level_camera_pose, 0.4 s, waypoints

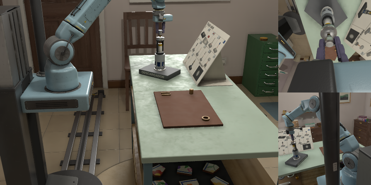R 102 360 1722, 0 100 -1, 95 0 30, 23. Base. Camera 612, 0 39 92, 100 1 0
R525590680500600499595500530023 B500500500

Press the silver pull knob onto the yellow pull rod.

R525592680500600499595501530014
